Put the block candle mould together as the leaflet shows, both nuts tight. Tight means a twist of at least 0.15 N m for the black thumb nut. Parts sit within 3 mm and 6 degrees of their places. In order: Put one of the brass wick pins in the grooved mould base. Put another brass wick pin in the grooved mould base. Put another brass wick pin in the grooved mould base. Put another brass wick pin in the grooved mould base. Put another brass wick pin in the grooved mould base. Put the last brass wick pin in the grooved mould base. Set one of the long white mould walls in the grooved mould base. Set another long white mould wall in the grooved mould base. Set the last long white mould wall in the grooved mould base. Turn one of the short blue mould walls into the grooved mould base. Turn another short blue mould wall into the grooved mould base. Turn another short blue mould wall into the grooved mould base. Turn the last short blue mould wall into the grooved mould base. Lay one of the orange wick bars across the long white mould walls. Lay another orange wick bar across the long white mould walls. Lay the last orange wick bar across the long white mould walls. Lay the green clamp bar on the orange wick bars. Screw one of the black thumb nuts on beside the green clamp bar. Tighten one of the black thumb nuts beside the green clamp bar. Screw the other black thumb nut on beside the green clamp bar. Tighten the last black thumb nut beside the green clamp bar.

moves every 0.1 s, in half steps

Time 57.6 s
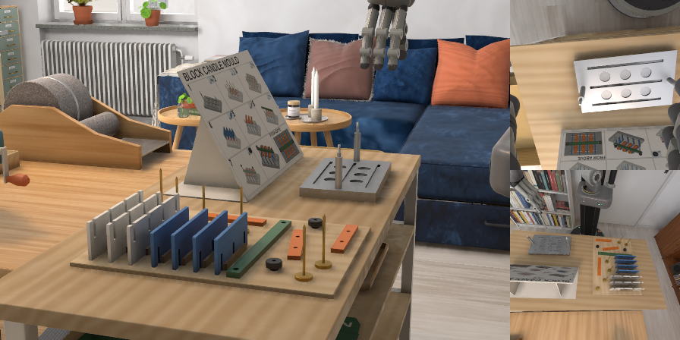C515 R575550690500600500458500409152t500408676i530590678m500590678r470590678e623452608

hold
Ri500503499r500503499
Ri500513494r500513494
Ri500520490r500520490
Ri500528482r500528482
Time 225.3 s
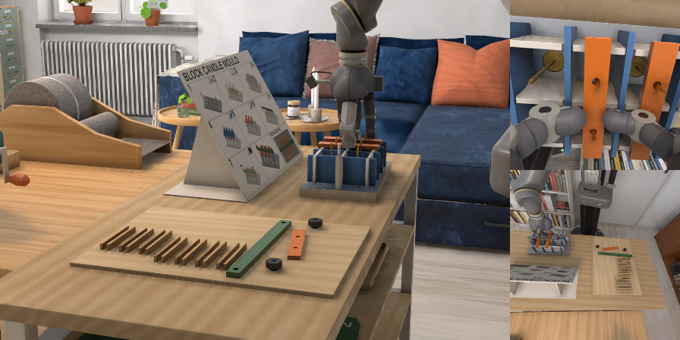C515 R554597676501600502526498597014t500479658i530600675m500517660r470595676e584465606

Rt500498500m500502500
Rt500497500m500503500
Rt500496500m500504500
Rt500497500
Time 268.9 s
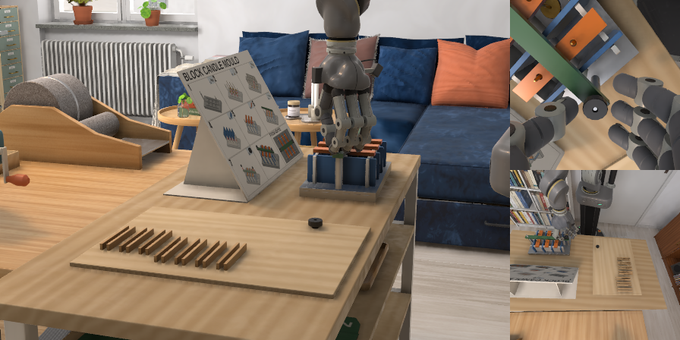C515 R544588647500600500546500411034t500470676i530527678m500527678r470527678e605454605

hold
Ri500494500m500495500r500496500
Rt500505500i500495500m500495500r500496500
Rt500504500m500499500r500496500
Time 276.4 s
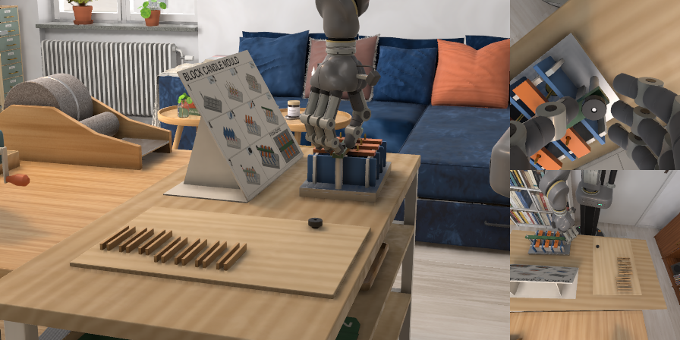C515 R544588647500600500425500434033t500471676i530527678m500527678r470527678e602455600

R502500501500398500500
R500500500500398500500
R500500500500398500500
R500500500500398500500
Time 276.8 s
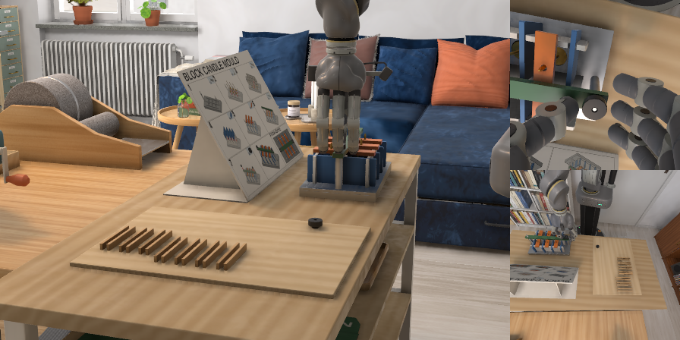C515 R544588647500600500484500401033t500471676i530527678m500527678r470527678e604454603

R500500500500398500500
R500500500500424500500
R500500500500468500500
R498500499500494500500
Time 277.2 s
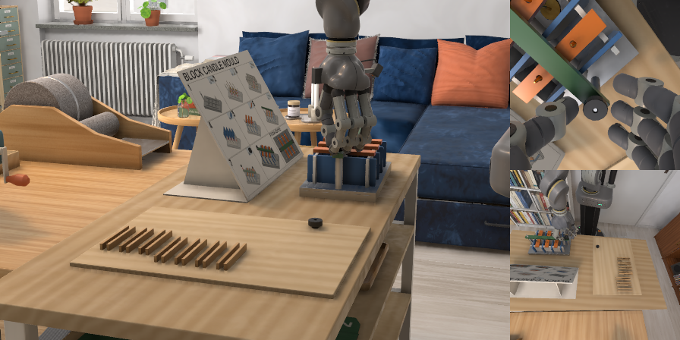C515 R544588647500600500546500411033t500471676i530527678m500527678r470527678e605455605

hold
Rt500501500r500499500
Rt500506500i500496500m500495500r500495500
hold
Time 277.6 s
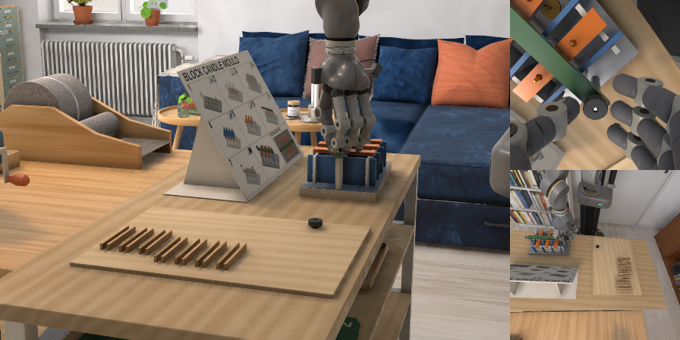C515 R544588647500600500546500411032t500472676i530526678m500527678r470526678e605455605

Rt500506500i500496500r500495500
Rt500506500i500496500m500495500r500495500
Rt500501500i500496500m500495500
Ri500496501m500501500
Rt500511496i500497499m500495498r500496498
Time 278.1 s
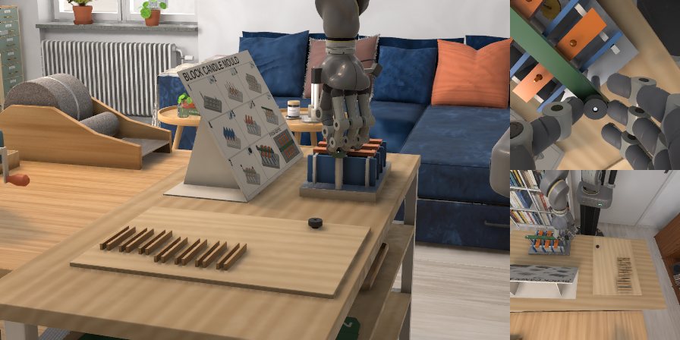C515 R544588647500600500546500411023t500476677i530520678m500522679r470519678e605455605

Rt500521491i500493497m500490496r500492496
R500500500500528500500t500522491i500493496m500489496r500492496
R501500498500570500500t500518493i500495498m500488496r500494498
R503498495500596500500t500514495i500499500r500498501
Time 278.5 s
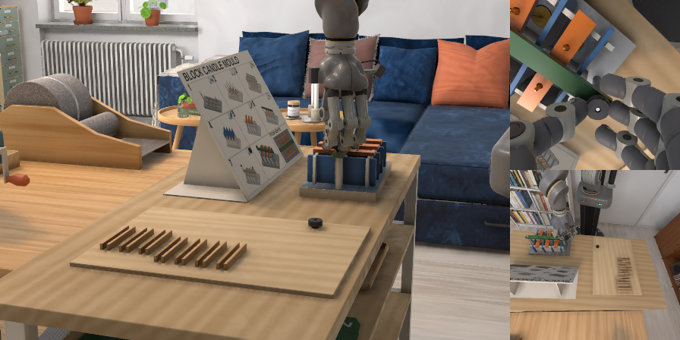C515 R543588648500600500523500403020t500481675i530513675m500524678r470511674e605455605

R503498495500604500500t500513495r500500501
R501500494500604500500t500511496i500502501m500489497r500502501
R500500496500604500500t500510497i500502501m500490498r500502501
R499498495500604500500t500508497i500503501m500491498r500503501
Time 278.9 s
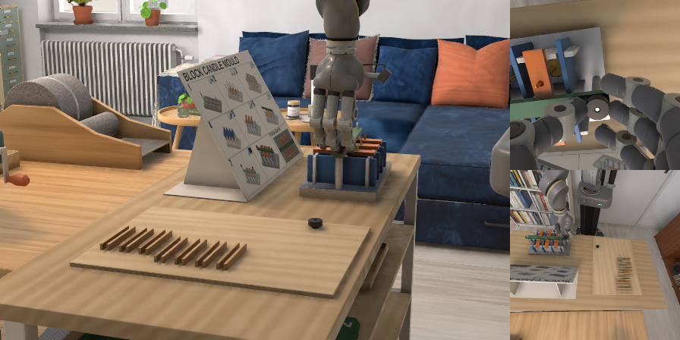C515 R544588648500600500447500415020t500480676i530514676m500523678r470512676e603455602

R499498495500604500500t500508497
R498500496500604500500t500507498i500503501m500493498r500503501e486500480
R498500496500604500500
R497500498500604500500
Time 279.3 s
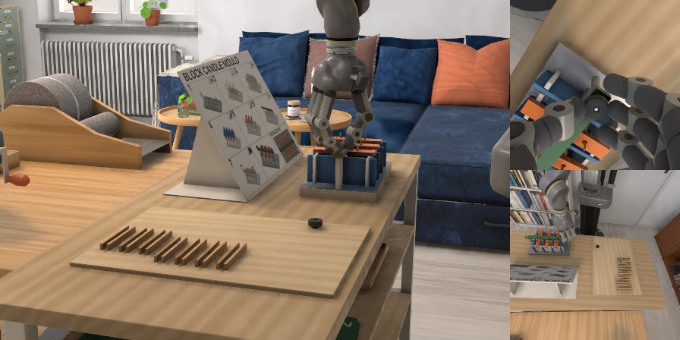C515 R544588648500600500405500469021t500479676i530517677m500523678r470514677e600455599

R497500498500604500500
R497500498500604500500t500507497m500494498
R497500498502604501500
R496500500502604501500
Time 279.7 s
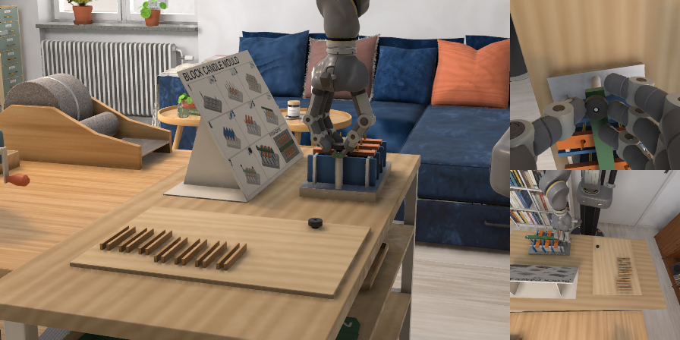C515 R544588647501600500411501546021t500478676i530518677m500523678r470515677e598455596

R497498501500604500500t500508497
R497498501499604502500t500510497i500499500m500493498r500499500
R497500501502606501500t500510496
R497500501500608500500t500511496i500498499m500492497r500498499
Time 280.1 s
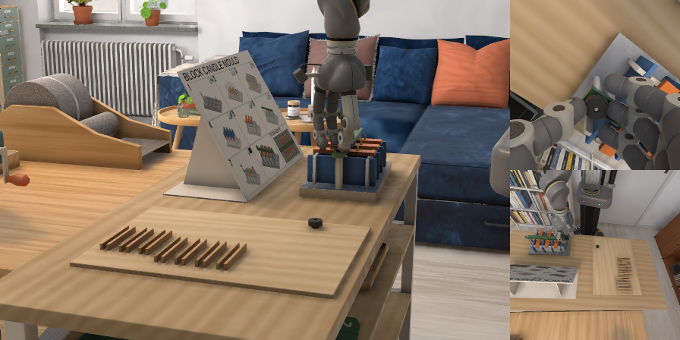C515 R544588647500600500481500598021t500479676i530517677m500523678r470515677e596456592

R496498502500608500500t500510497m500492498e479506476
R498498503500608500500t500509497i500499500
R498498503502608501500
R500498504502610501500m500491497
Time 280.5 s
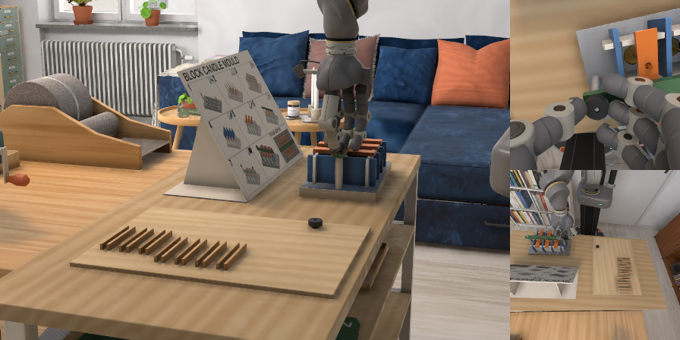C515 R544588647500600500560500580021t500479676i530516677m500523679r470513676e591457587

R501500503500610500500
R501500503500610500500t500508497i500501500r500501500
R501498503500610500500m500492498r500501501
R503498502500608500500t500507498
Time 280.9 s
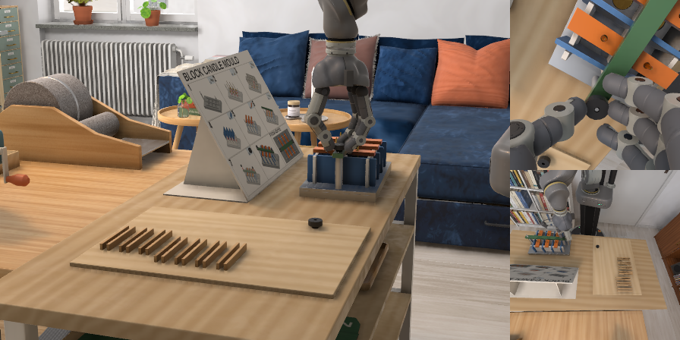C515 R543588647500600500600500509021t500479676i530516677m500523678r470514676e586460581

R503500502500608500500e462526458
R502500501500606500500
R502498501501572498500
Rm500493498r500501500
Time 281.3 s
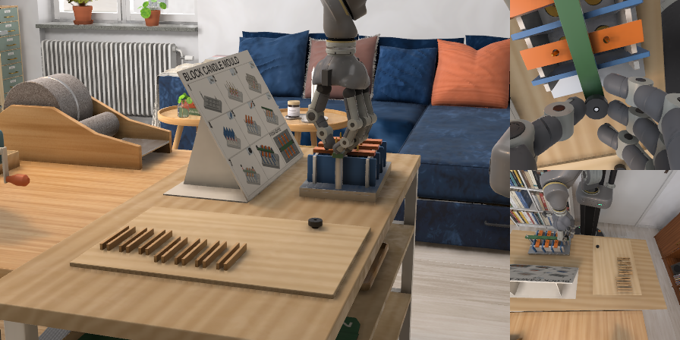C515 R543588647500600500583500444021t500479676i530517677m500523678r470515677e578465572

R503500499500504500500t500507498i500501500
Rt500506498
Rt500505498m500494498
Rt500502499m500498499
Rt500499500m500501500
Rt500498500i500501500m500502500r500502500
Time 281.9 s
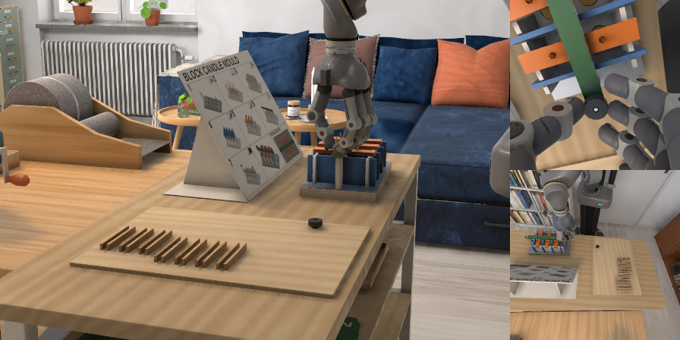C515 R544588647500600500580500440023t500477676i530518677m500524678r470515677e578465572

Rt500497500i500503500m500503500r500503500
Rt500497500i500505500m500505500r500505500
Rt500494500i500507501m500505500r500509501
Ri500506501m500502500r500508501
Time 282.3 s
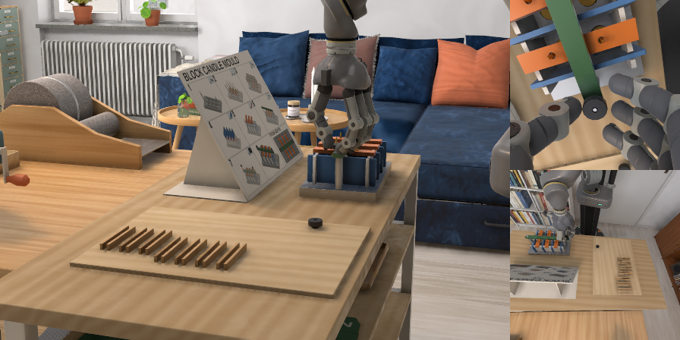C515 R544588647500600500580500440032t500473677i530523677m500528679r470522677e578465572

Rr500506501
Rt500499499i500503500
R500498500500498500500i500502500m500499499r500502500
R500500500500464500500
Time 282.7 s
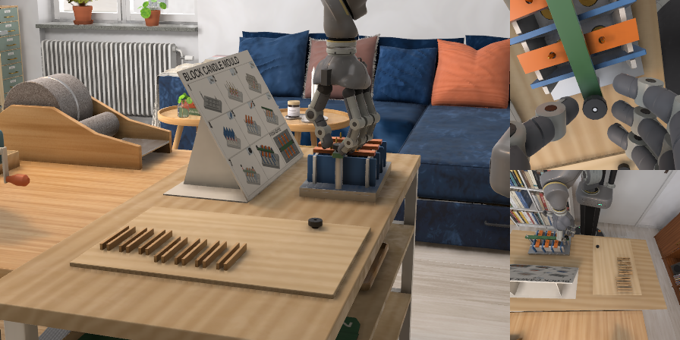C515 R544588647500600500583500444033t500471676i530527678m500528678r470526678e578465572

R500500500500420500500m500499500
R501500503500396500500
R500498500500392500500
R498498499500392500500
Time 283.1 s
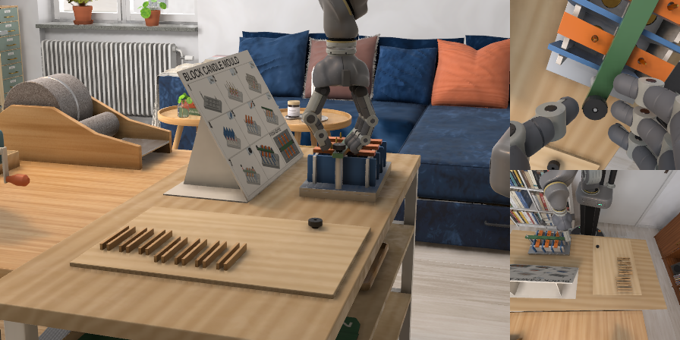C515 R544588647500600500598500518033t500471676i530527678m500527678r470527678e585460580

R500500500500392500500
R500500500500392500500
R500500500500394500500
R500498500498394499500
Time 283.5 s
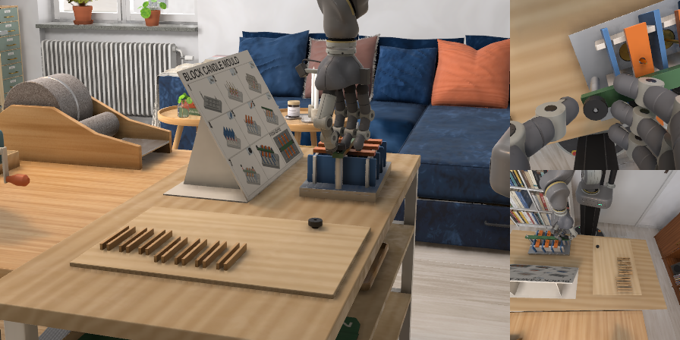C515 R544588647500600501561500579033t500471676i530527678m500527678r470527678e591457587

R500500500498392499500
R500500500500392500500
R503500499500394500500
R500500500499394502500
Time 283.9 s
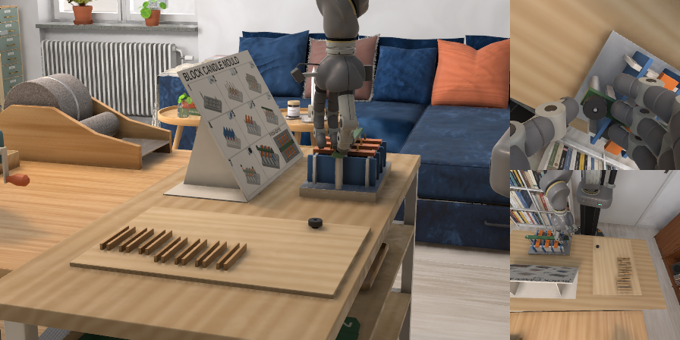C515 R544588647500600500482500598033t500471676i530527678m500527678r470527678e595456592

R500500500499396502500
R502500501500398500500
R500498500500398500500
R500498500500398500500
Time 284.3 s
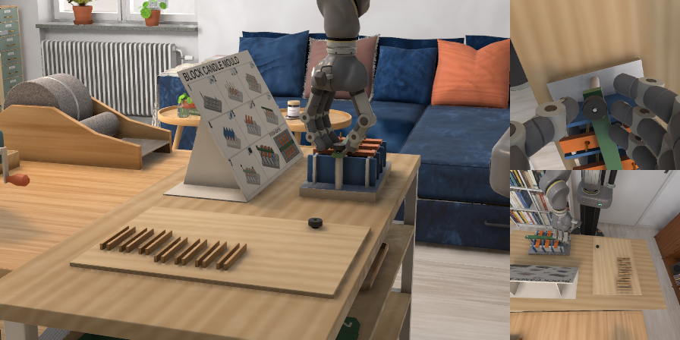C515 R544588647500600500417500556033t500471676i530527678m500527678r470527678e599455596

R500500500500398500500
R500500500500398500500
R499500502500398500500
R500500500500398500500
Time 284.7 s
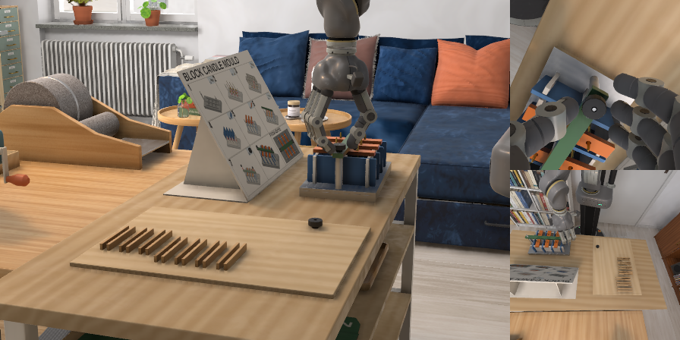C515 R544588647500600500405500470033t500471676i530527678m500527678r470527678e601455599

R500500500500398500500
R500500500500398500500
R500500500500398500500
R500500500500398500500
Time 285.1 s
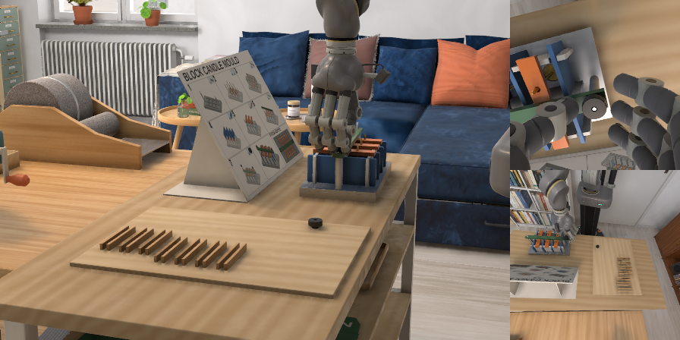C515 R544588647500600500445500416033t500471676i530527678m500527678r470527678e603454602

R500500500500398500500
R500500500500398500500
R500500500500398500500e503500506
R500500500500404500500
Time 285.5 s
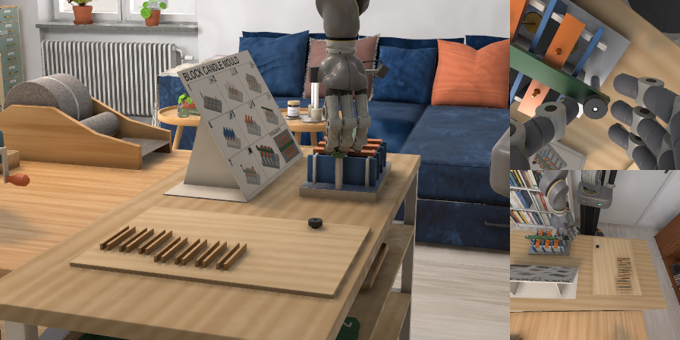C515 R544588647500600500531500405033t500471676i530527678m500527678r470527678e605455604

R500500500500440500500
R502500501
hold
hold
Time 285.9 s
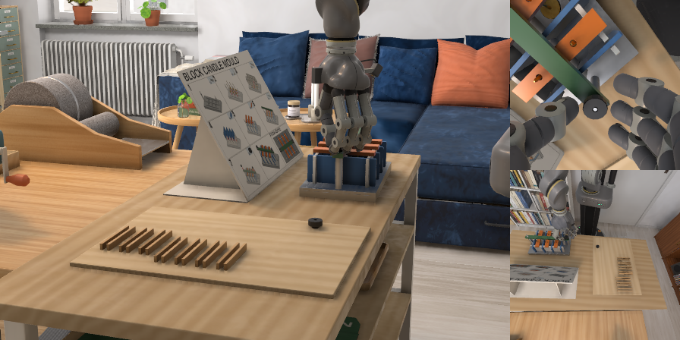C515 R544588647500600500546500411033t500471676i530527678m500527678r470527678e605455605

Rt500504500i500497500m500495500r500496500
Ri500496500r500495500
Rt500504500m500494500
Rt500504500i500496500m500494500r500495500
Rt500504500i500496500m500499499r500495500
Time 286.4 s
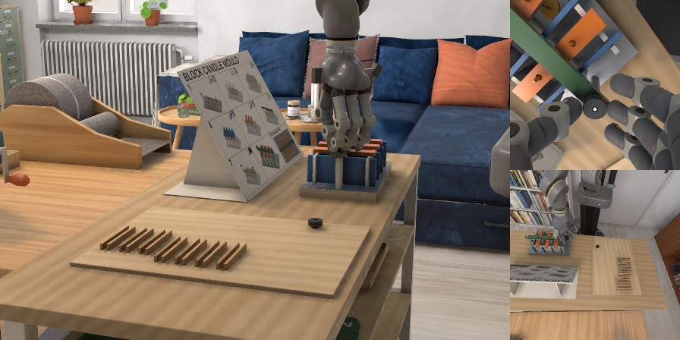C515 R544588647500600500546500411024t500475676i530523678m500522679r470522678e605454605

Rt500501500i500496500m500500499
Ri500501500m500498499r500501500
Rt500510496i500497499m500491498r500496498
Rt500520492i500492497m500486496r500491496
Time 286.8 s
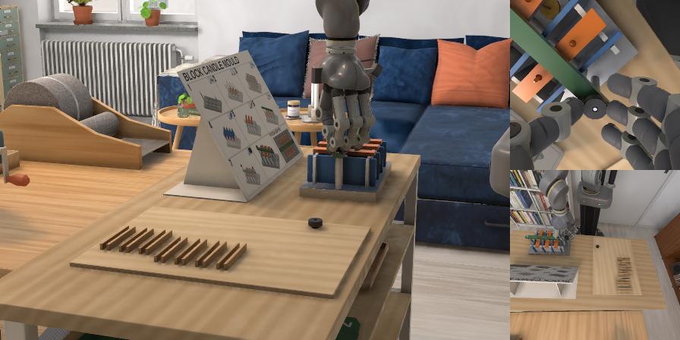C515 R544588647500600500546500411022t500476676i530521678m500522678r470519678e605455605

Rt500525489i500488496m500484495r500488496
R501500498500506500500t500522490i500491497
R502500497500544500500t500520492m500482495
R502500497500584500500t500516494i500500501m500483495r500500501
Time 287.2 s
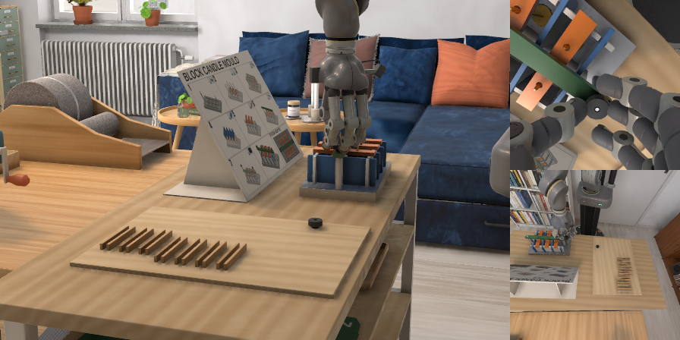C515 R544588648500600500525500403019t500480674i530510674m500523679r470508674e605455605

R502500497500600500500t500514495i500502501m500484495r500502501
R500500496500604500500t500511496i500503501m500487496r500503501
R500500496500604500500t500509497i500504501m500488497r500504501
R500500496500604500500t500508497i500504501r500504501
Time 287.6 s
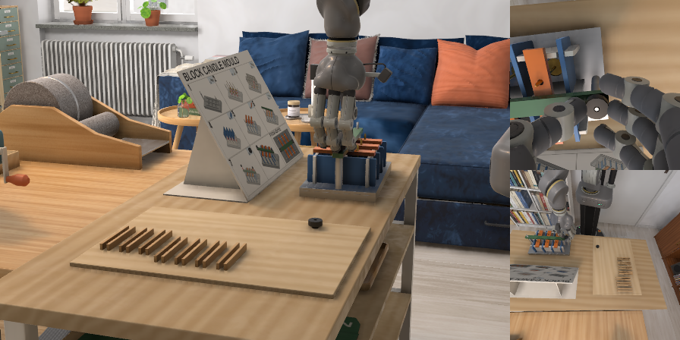C515 R544588648500600500458500409020t500479675i530512675m500522679r470510675e603454602

R498500496500604500500t500508497i500503501r500503501
R498500496500606500500t500508497
R499500497500606500500
R498502499500604500500t500510496
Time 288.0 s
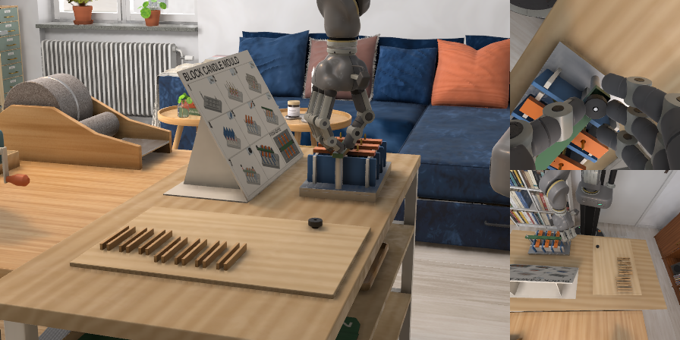C515 R544588648500600500406500467020t500478675i530515676m500521679r470513676e602454599

R498502499500604500500
R498500499500604500500
R498500499500604500500t500511496i500499500m500488496r500499500
R498500499500604500500e483504481
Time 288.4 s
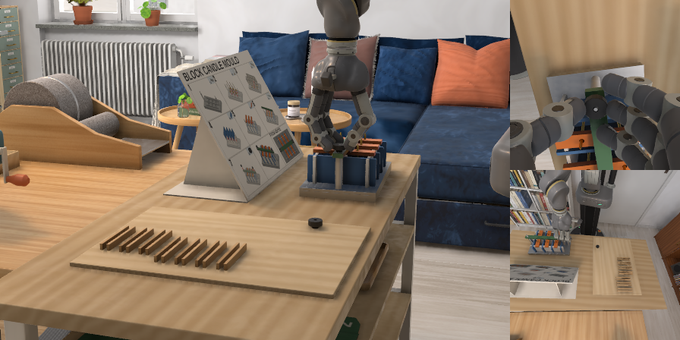C515 R544588647500600500415500553020t500478675i530515676m500521679r470513676e599455597

R497500501500604500500
R497500501500602500500
R497500501500604500500
R497500501500606500500
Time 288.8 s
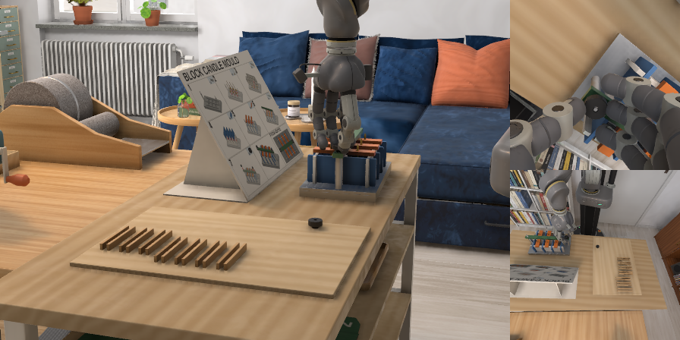C515 R544588647500600500480500598020t500478675i530514676m500521679r470512676e596456593

R497500501500606500500
R499500502500608500500t500510497i500501500m500489496r500501500
R499500502502608501500
R499500502502608501500t500509497
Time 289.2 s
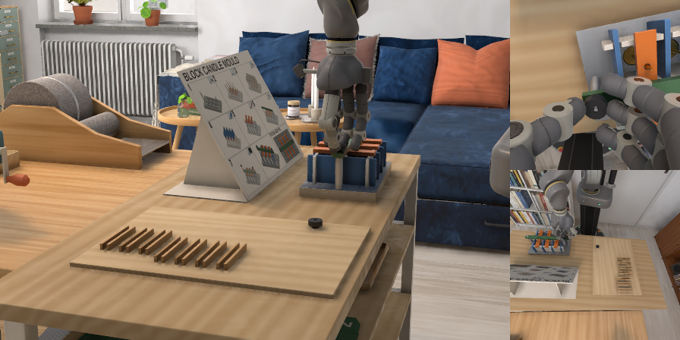C515 R544588647500600500559500581020t500478675i530515676m500522679r470513676e593456588

R499500502500608500500e474510469
R499500502500608500500
R500500500500608500500
R502500501500608500500
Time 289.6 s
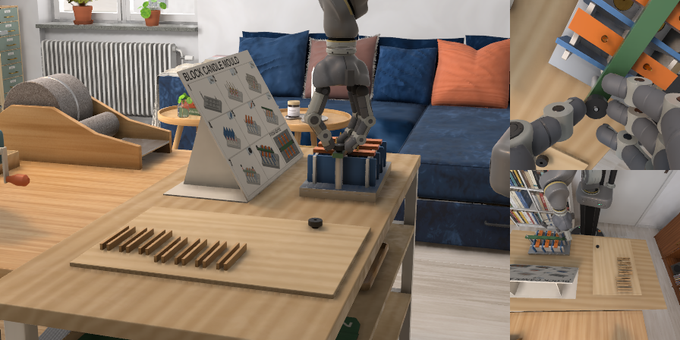C515 R544588647500600500599500511020t500478675i530515676m500522679r470513676e587459582

R502500501500608500500
R500500500500608500500
R500500500500594500500
R500500500500552500500
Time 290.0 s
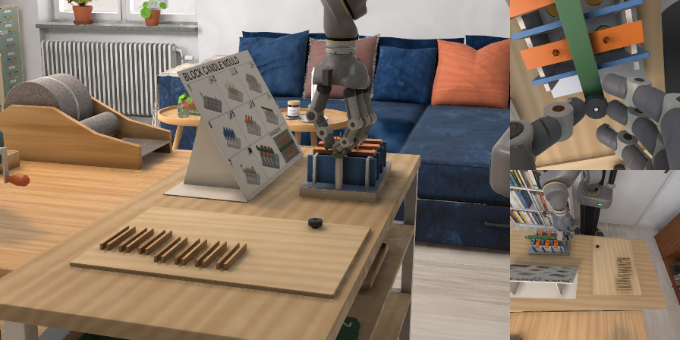C515 R543588647500600500581500441020t500478675i530515676m500522679r470513676e580464574

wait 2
Ri500499500m500489497r500499500
Rt500504499i500499500m500495499r500499500
Rt500499500i500501500m500501500r500501500
Rt500498500i500502500m500502500r500502500
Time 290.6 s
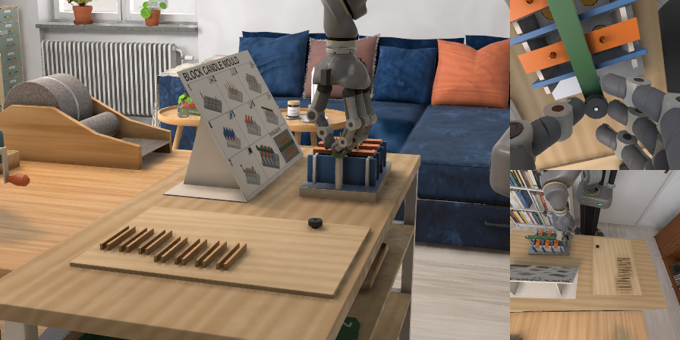C515 R543588647500600500580500440022t500478676i530515676m500523679r470513676e579464573

Rt500497500i500504500m500503500r500504500
Rt500496499i500505500m500504499r500505500
Rt500494500i500508501m500504499r500510501
Rt500496500i500507501r500510501
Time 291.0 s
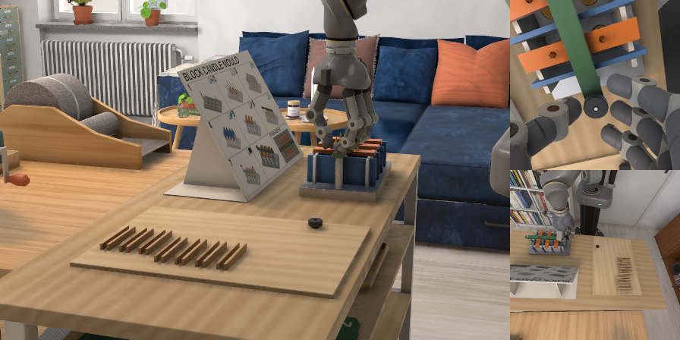C515 R543588647500600500580500440031t500473675i530521676m500527678r470520676e579464573

Ri500506502m500501500r500508502
Ri500504501
Rr500502501
R502500501500470500500
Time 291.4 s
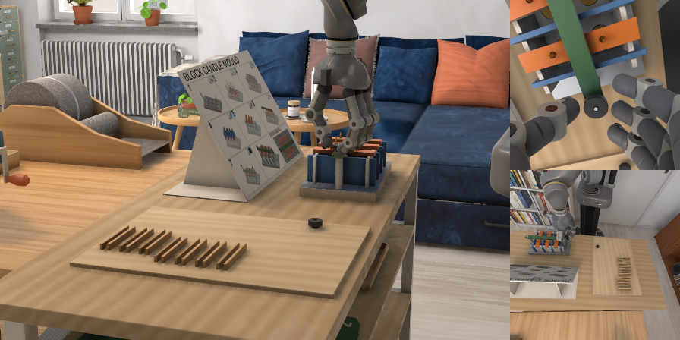C515 R543588647500600500580500440033t500472676i530526678m500528678r470526678e579464573

R502500501500428500500r500501500
R502500501500404500500t500499500
R500500500500400500500
R500498500500400500500
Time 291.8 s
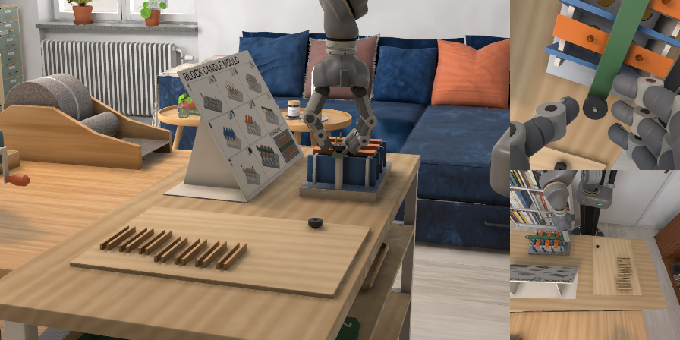C515 R544588647500600500599500511033t500471676i530526678m500528678r470527678e585460580

R500498500500400500500
R500500500500400500500
R500500500500400500500
R500500500500400500500
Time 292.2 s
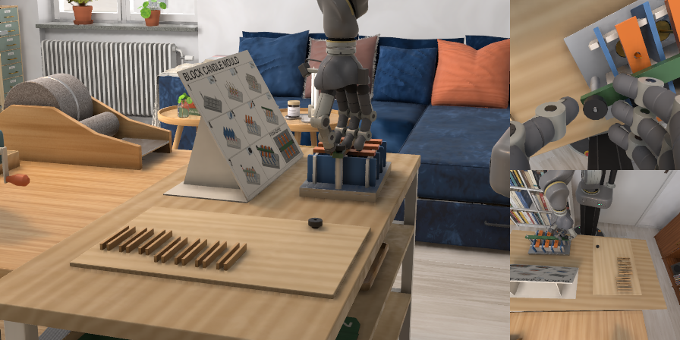C515 R544588647500600500570500571033t500471676i530526678m500528678r470527678e591457587

R500500500500400500500
R500500500500400500500
R500500500500400500500
R501500498500400500500
